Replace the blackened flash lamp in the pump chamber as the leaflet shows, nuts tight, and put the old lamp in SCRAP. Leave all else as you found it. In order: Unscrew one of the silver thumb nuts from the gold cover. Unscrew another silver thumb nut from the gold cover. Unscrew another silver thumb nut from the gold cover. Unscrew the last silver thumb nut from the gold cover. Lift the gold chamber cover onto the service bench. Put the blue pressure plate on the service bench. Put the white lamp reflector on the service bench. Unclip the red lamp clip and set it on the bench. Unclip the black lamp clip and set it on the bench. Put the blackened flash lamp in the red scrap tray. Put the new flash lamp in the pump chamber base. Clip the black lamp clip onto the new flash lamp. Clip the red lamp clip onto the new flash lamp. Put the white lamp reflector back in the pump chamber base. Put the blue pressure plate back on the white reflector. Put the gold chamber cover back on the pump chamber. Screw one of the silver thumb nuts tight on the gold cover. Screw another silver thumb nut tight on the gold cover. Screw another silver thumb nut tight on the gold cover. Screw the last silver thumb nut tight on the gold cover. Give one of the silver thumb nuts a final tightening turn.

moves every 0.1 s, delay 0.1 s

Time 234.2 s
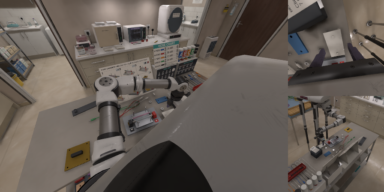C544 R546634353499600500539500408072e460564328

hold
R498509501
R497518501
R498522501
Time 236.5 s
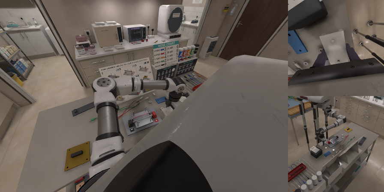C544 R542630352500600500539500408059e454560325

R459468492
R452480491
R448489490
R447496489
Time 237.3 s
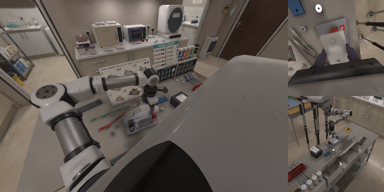C544 R499622344500600500539500408059e420558301

R484529496
R493524498
R499515500
R500505500
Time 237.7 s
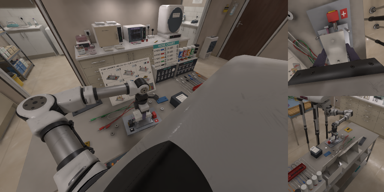C544 R495632343500600499539500408059e417563298

hold
hold
hold
R500500500
R501503500500499500500
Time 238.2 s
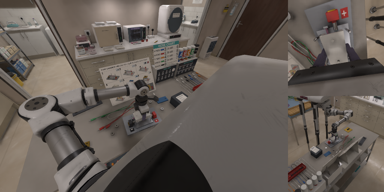C544 R495633343500600499539500408059e417563298

R501505500
R501505501
R500505500
R500505500
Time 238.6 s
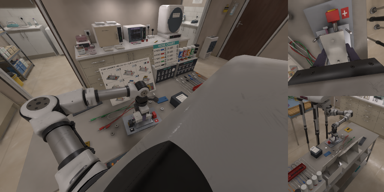C544 R495635343500600499539500408059e417564299

R500505500
R500505500
R500505500
R500504500
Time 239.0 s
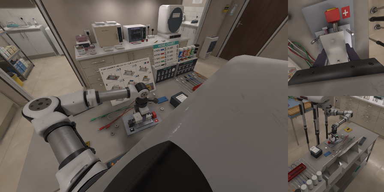C544 R495638343500600499540500408059e417566299

R500504500
hold
hold
R500499500
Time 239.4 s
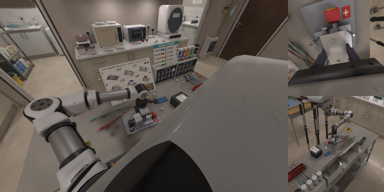C544 R495638343500600499539500408059e417566299

hold
hold
hold
R500500500500500500513
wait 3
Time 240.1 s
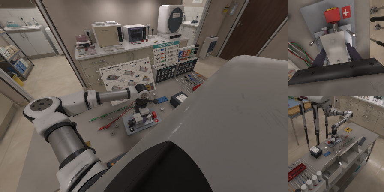C544 R495638343500600500539500408072e417566299

R500498500
R500489500
R500478501
R504467505
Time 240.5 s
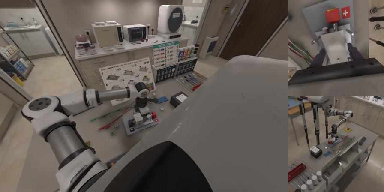C544 R495634343500600500539500408072e417564299

R511463513
R522470525
R530481535
R535492541
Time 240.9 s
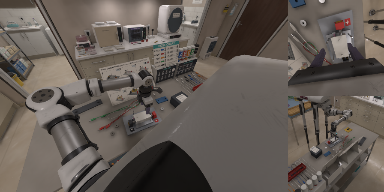C544 R504621353500600499539500408072e426558307

R536499542500500501500
R536503542
R536505542
R535509541
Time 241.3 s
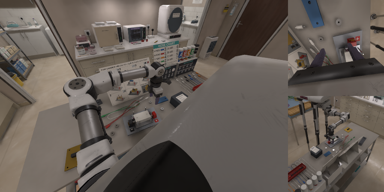C544 R519621371499600499539499408072e445560321

R534514540
R533521539
R530527536501501500500
R522533527
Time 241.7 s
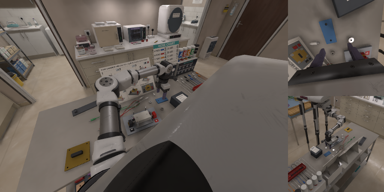C544 R534629388499600499539499408072e465566330

R514534518
R507527509
R502518503
R500509501
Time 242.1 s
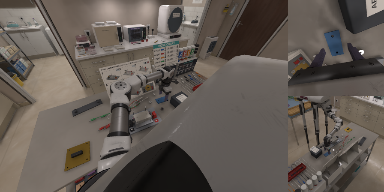C544 R538640393499600499539500408072e472573332

hold
hold
R500501500500500500493
R498509501
R497517502
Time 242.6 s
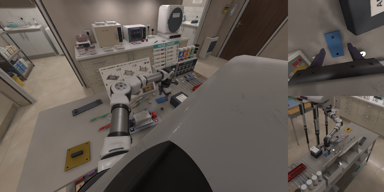C544 R538641393499600500539500408072e472574332

R498518502
R499512500
R500506499
R500502500
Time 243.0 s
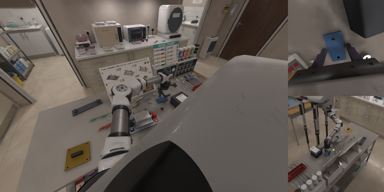C544 R537648393499600499539500408065e472577332

hold
hold
R499500500500500500482
hold
hold
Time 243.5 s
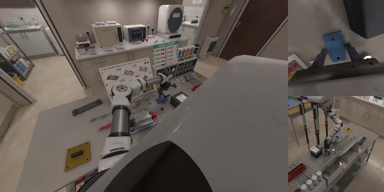C544 R537648393499600500539500408065e472577332

R500498500
R499488500
R498475498
R494462493500499500500
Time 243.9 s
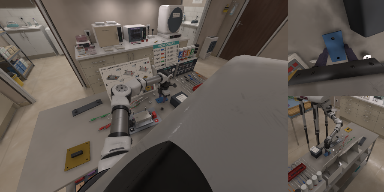C544 R537644393499600500539500408051e471574331

R489455487
R481457478
R476465470
R471475465
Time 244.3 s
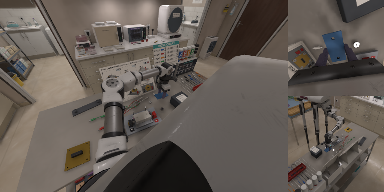C544 R531627386499600500539500408051e459563327

R468484462
R466491460
R466496459
R466499458e457498472
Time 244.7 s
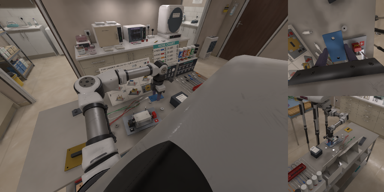C544 R515620367499600500539501408051e440558317

R466500458
R466501459
R468503461
R474512467
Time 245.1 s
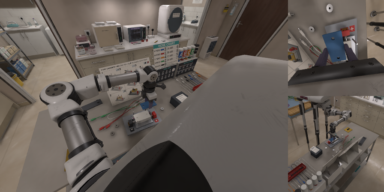C544 R500621349499600500539500408051e423557304

R480521475500500499500
R489523487
R496519496
R500511500
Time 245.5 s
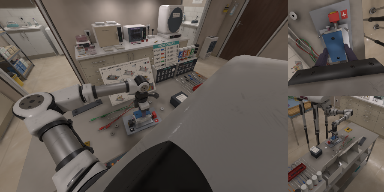C544 R495630343500600500539500408051e417561298

hold
hold
hold
R500501500
R500503500
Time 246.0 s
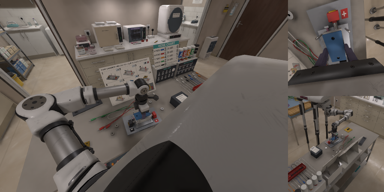C544 R495631343500600500539500408051e417562298

R500504500
R500505500
R500505500
R501505500
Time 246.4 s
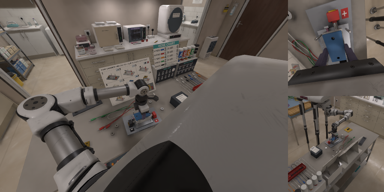C544 R495633343500600500539500408051e417563298

R501503500
R500501500
R500501500500500500500
hold
hold
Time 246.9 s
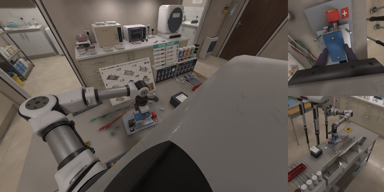C544 R495633343499600500539500408051e417563299

R500501500500500500514
hold
hold
hold
hold
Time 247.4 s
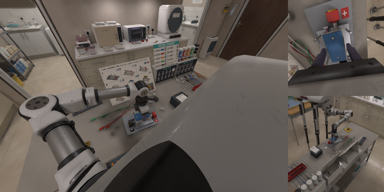C544 R495634343499600500539500408065e417563299

hold
R499493499
R497480498
R488471493
R474471484
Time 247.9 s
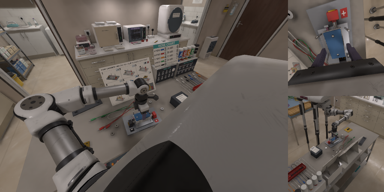C544 R493626341499600500539500408065e415559295

R463478477
R457488473
R455495472
R454499472e477507444
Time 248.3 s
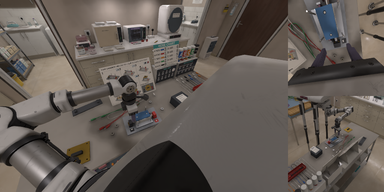C544 R473620329500600500539500408065e404557274

R454501471e481509442
R454501471e486508440
R454501471e491508439
R454502471
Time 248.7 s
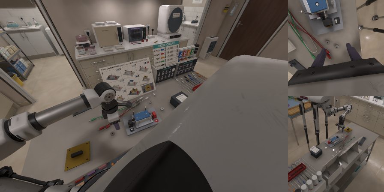C544 R453620316500600500539500408065e398561248

R454503471
R455505471500500501500
R455506472
R454507472
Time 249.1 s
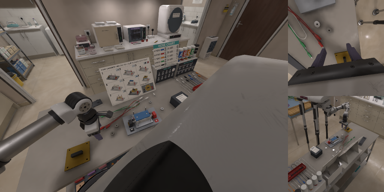C544 R435622305500600500539500408065e399565222

R455509471
R456512472
R459517474
R465523478
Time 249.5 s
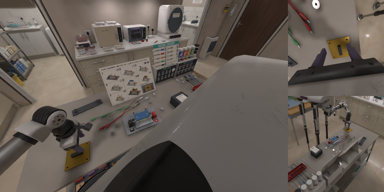C544 R415629292500600500539500408065e406570203

R475523484
R487519492
R495512498
R499505500
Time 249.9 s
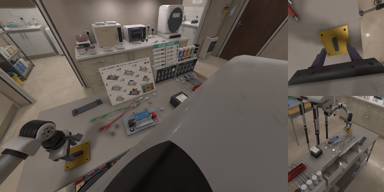C544 R409636289500600500539500408065e408575198

hold
hold
hold
R499507500499500500469
R498515500e498511501
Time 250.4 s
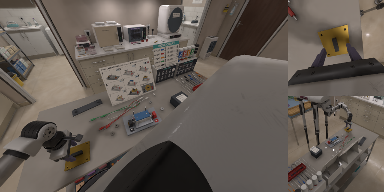C544 R409636289499600500539500408065e408575198

R498519501
R499518500
R500514500
R500509500
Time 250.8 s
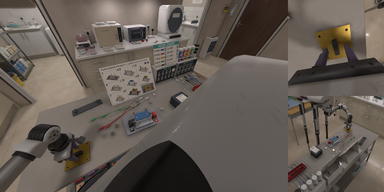C544 R409644289500600499539499408037e407580199

R500505500
hold
hold
hold
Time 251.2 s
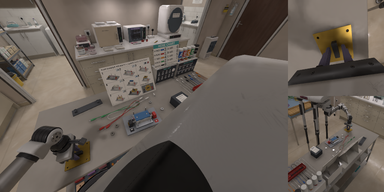C544 R409646289500600499539499408034e407581199

R500499500500500500475
hold
R500500500
hold
hold
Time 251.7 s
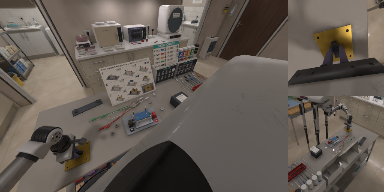C544 R409646289500600499539499408016e407580199

hold
R500493500
R501481501500500500493
R506468504
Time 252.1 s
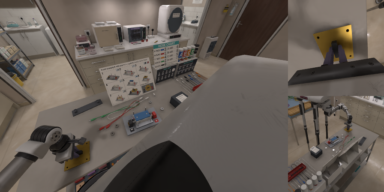C544 R409641289499600499539499408015e408578199

R515457509
R524457515
R532464520
R538472524
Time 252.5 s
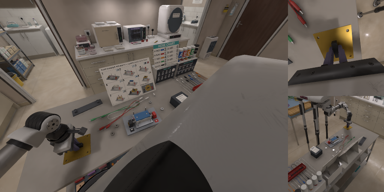C544 R419625295499600499539500408015e404569206

R542479526
R544485527
R545490528501500500500
R545493529
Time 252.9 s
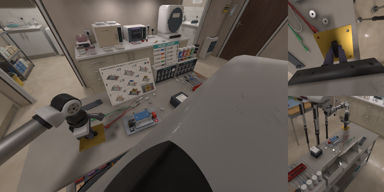C544 R440618308499600499539500408015e399562225

R546496529
R546497529500500499500
R546498528
R546499528
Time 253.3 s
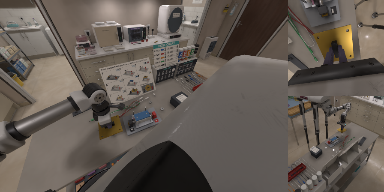C544 R457617319499600499539500408015e399557250

R545500529
R546500529
R546499528e521497557
R544499527
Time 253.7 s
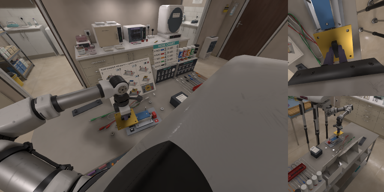C544 R480617333499600499539500408015e406554277

R542499526
R537500523
R530503519
R519508512
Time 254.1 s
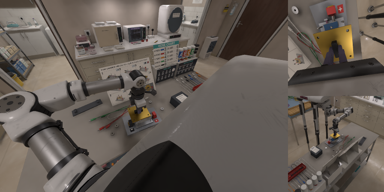C544 R493618341499600499539500408015e417554295

R508513505
R501513501
hold
hold
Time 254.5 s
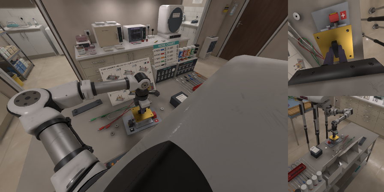C544 R495623343499600500539500408015e418556297

hold
R500500499
R500503499
R500505499
R500505500
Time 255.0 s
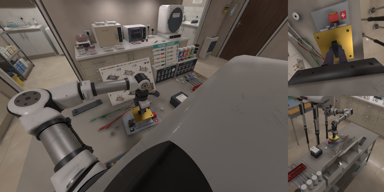C544 R495624343499600500539500408015e418556297

R500505500
R500505500
R500504500
R500504500
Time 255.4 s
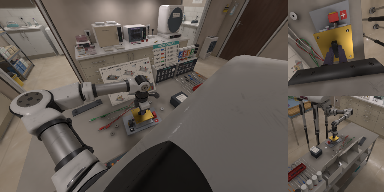C544 R495626343499600500539500408015e418557298

R500505500
R500507500
R500499500
hold
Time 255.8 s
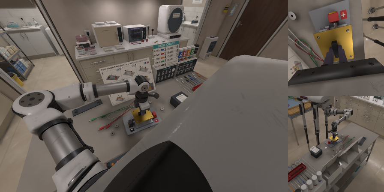C544 R495627343499600498539499408015e418558298

hold
hold
hold
hold
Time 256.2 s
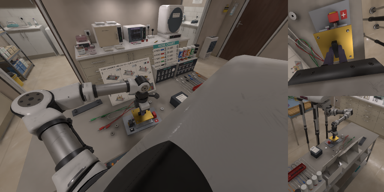C544 R495627343499600500539500408015e418557298

hold
R499500500
hold
R499500500
R499499499
R500499498
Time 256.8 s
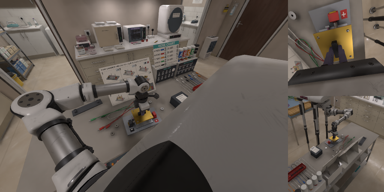C544 R495627343499600500539500408015e418558297

R501499498
R501499499
R502499500
hold
